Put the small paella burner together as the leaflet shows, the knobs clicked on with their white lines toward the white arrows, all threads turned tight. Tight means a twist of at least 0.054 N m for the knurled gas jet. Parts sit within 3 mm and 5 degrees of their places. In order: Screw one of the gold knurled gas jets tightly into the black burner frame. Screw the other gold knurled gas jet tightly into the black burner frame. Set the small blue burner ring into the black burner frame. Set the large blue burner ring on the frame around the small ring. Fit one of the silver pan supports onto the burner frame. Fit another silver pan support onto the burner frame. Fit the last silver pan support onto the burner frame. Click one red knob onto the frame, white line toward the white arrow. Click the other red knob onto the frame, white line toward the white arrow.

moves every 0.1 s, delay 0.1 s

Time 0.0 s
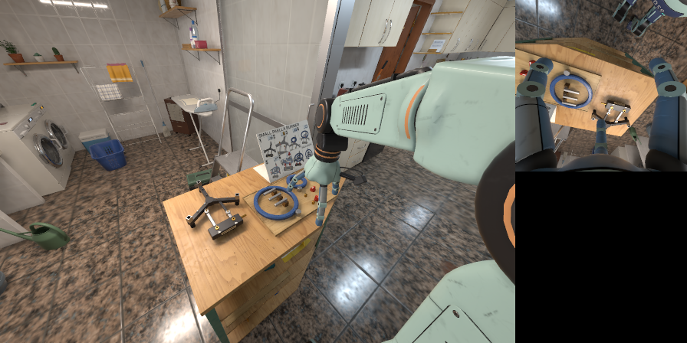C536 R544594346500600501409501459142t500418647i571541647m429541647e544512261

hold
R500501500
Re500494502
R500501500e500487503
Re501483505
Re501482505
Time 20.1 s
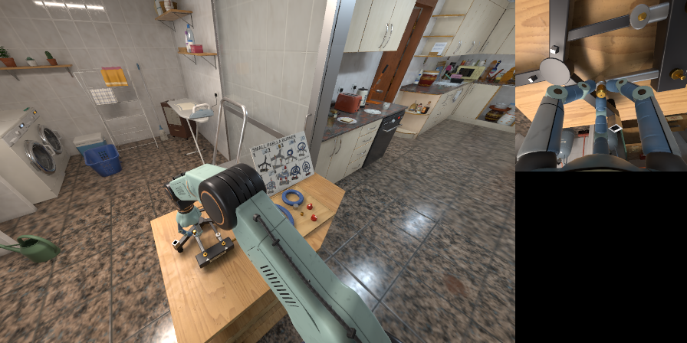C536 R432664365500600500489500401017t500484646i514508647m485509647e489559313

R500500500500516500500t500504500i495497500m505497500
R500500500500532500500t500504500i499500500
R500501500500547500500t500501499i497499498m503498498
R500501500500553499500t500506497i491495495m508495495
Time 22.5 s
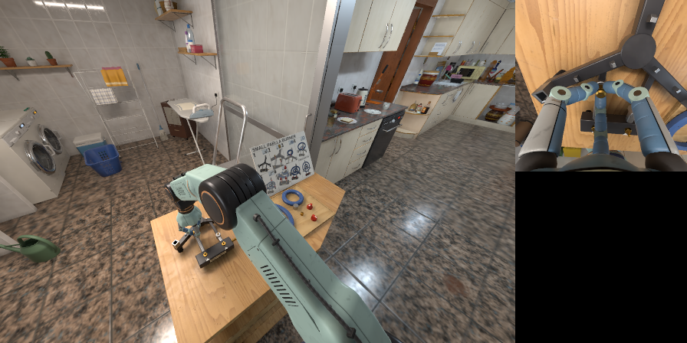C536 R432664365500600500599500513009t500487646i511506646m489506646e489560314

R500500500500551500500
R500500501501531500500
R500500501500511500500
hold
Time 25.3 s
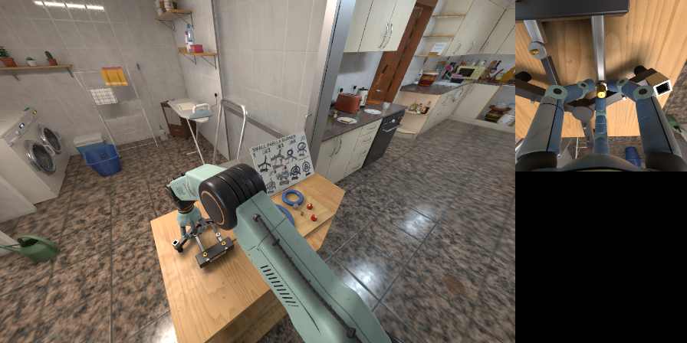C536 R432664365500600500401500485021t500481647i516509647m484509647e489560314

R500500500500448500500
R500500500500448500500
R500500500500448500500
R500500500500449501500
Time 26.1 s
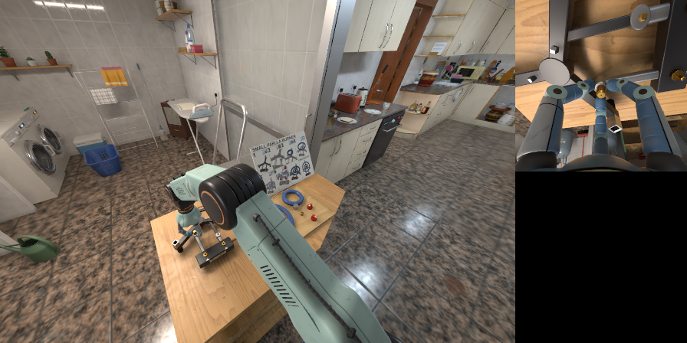C536 R432664365500600500492500400021t500481647i516509647m484509647e489560314

hold
Rt500506500i495498500m504498500
R500500500500502500500
R500500500500505500500t500506500i495497500m505498500
R500500500500509500500t500506500i495497500m505498500
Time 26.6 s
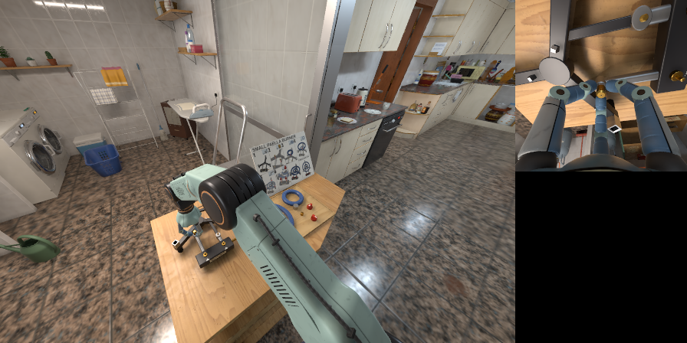C536 R432664365500600500490500401013t500486647i513508647m487507647e489560314

R500500500500516500500t500502499i498499499m501499499
R500501500500532500500t500506497i493496496m506496496
R500501499500547499500t500510494i487493492m512492492
R500500500500553499500t500513493i484491490m515490491
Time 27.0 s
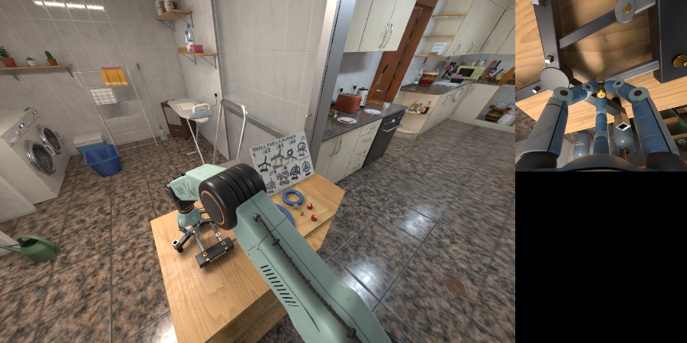C536 R432664365500600500455500411010t500487647i511507647m488507646e489560314

R500500500500554500500i485492491
R500500500500555500500m513491492
R500499500500555499500
R500499500500554499500
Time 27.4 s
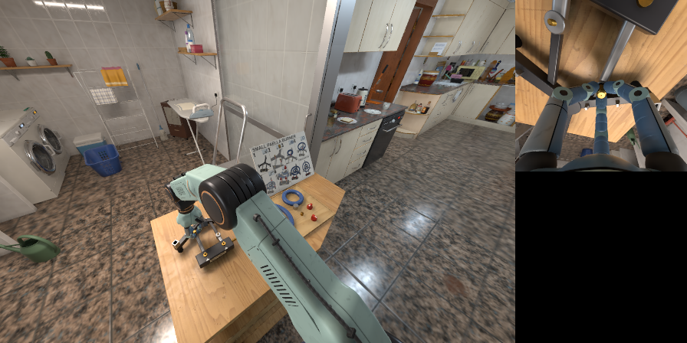C536 R432664365500600500404500473009t500488647i511507646m489507646e488560314

R500500500500554500500
R500500500501554500500
R500499500500555500500
R500500500500555500500
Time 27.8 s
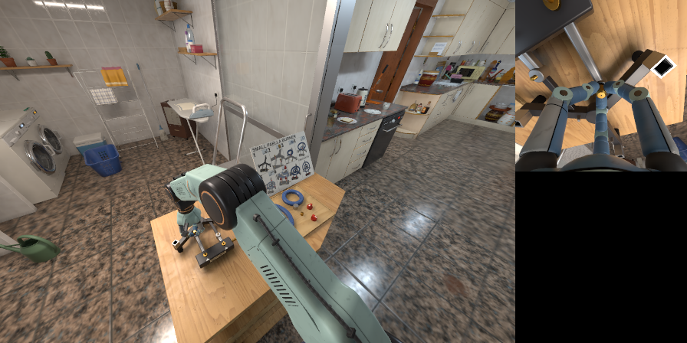C536 R432664365500600500409500542009t500488647i511507646m489507646e488560314

R500500500500554499500
R500500500500555499500
R500500500500555500500
R500500500500555500500
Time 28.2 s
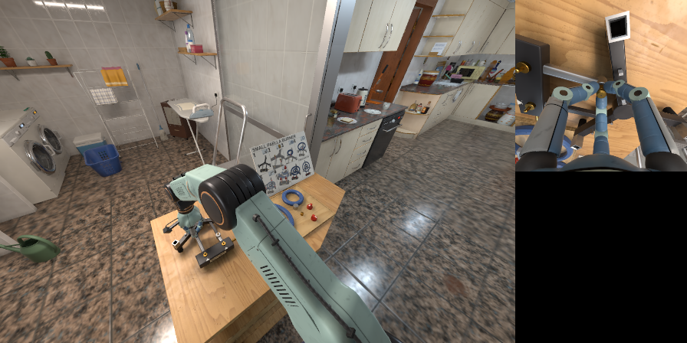C536 R432664365500600500480500598009t500488647i511507646m489507646e489560314

R500499500500555499500
R500500500500555499500
R500500500501554500500
R501500500501554500500
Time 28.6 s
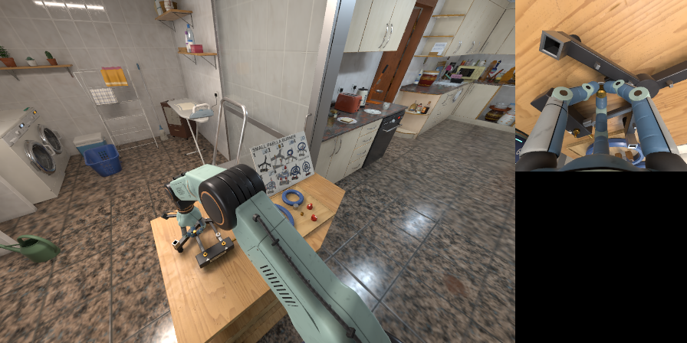C536 R432664365500600500558500581009t500488647i511506646m489507646e489560314

R500500500500555499500
R500500500500555499500
R500500500500555500500
R501500500500554500500m512490492
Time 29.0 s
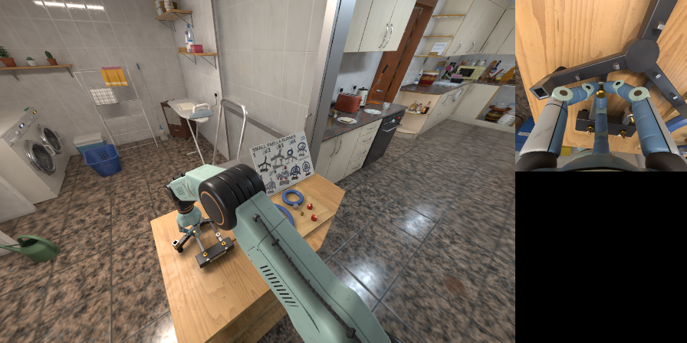C536 R432664365500600500597500522009t500488647i511506646m489507646e489560314

R501500500500551499500
R500500500500532499500
R500500500500511500500
hold
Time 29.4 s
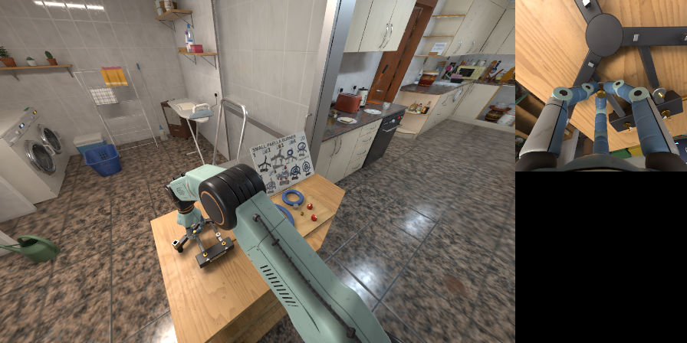C536 R432664365500600500590500456009t500488647i511506646m489506646e489560314

hold
R500499500500498500500t500506497i493496496m507495496
R500499500500493500500t500499500i500499500m501500500
R500500500500475500500t500498500i502501500m498501500
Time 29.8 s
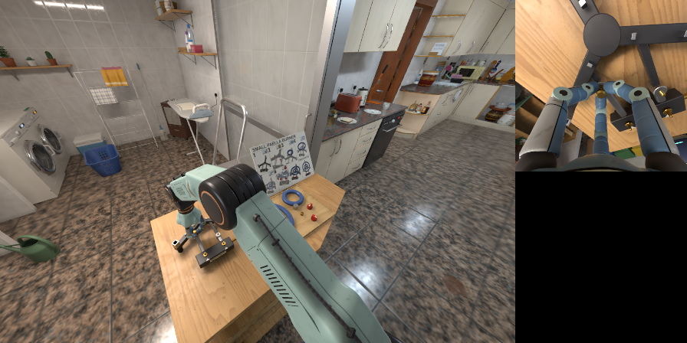C536 R432664365500600500590500456009t500488647i511507646m488506646e489560314

R500500500500458500500t500496500i504502500m496502500
R500500500500450500500t500496500i504502500
R500500500499448501500
R500500500499448501500t500498500m499501500
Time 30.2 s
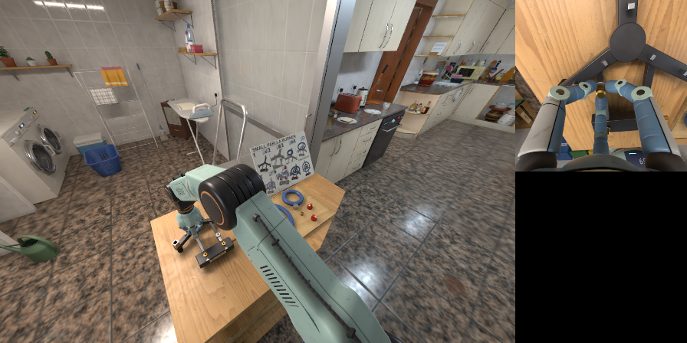C536 R432664365500600500598500518018t500483647i515509647m485508646e489560314

R500500500500449500500
R500500500500449500500
R500500500500448501500
R500500500500448501500
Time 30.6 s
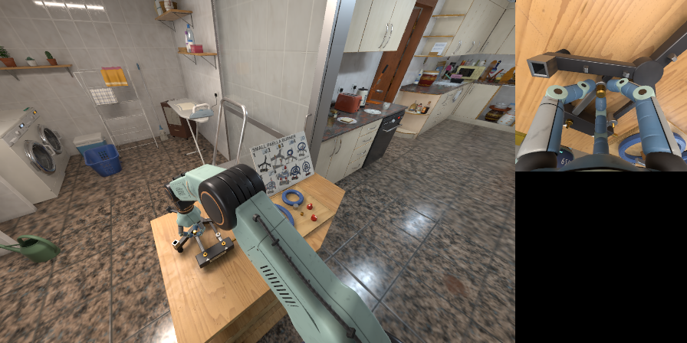C536 R432664365500600500566500575020t500481647i516509647m484509646e488560314

R500500500500449500500
R500500500500449500500
R500500500499449500500
R500500500499449500500
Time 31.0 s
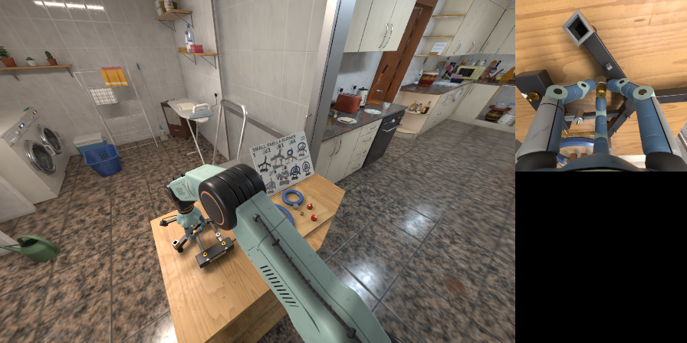C536 R432664365500600500493500600020t500481647i516509647m484509646e489560314

R500500500500449500500
R500500500500449501500
R500500500500449501500
R500500500500449500500
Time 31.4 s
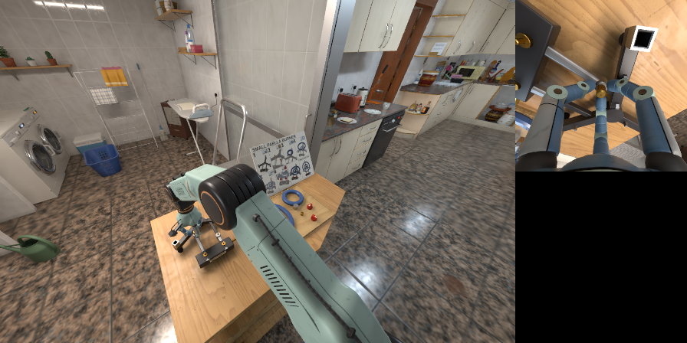C536 R432664365500600500426500567020t500481647i516509647m484509646e489560314

R500500500500448500500
R500500500500449500500
R500500500500448500500
R500500500500449500500
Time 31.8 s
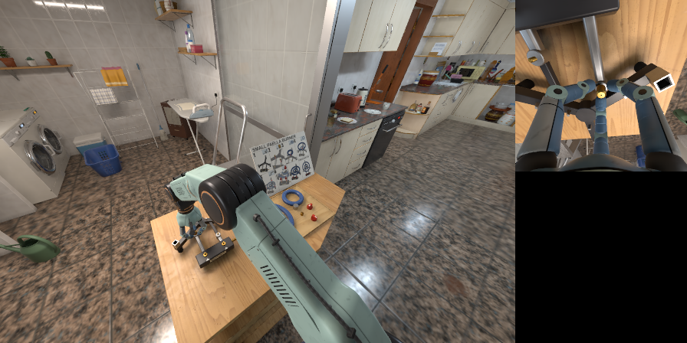C536 R432664365500600500400500495020t500481647i516509647m484509646e489560314

R500500500499448500500
R500500500499448500500
R500500500500448501500
R500500500500449501500
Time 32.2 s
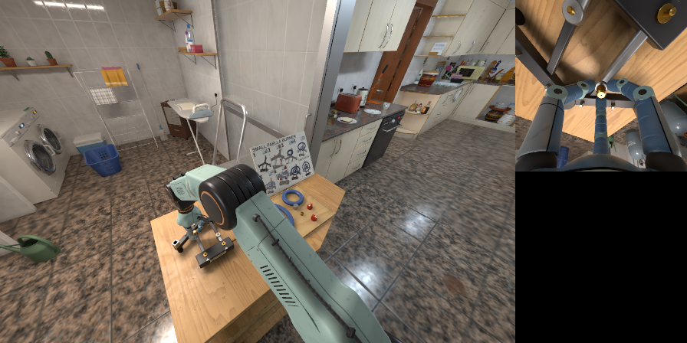C536 R432664365500600500432500427020t500481647i516509647m484509646e488560314

R501500500500453500500
R500500500500470500500
R500500500
hold
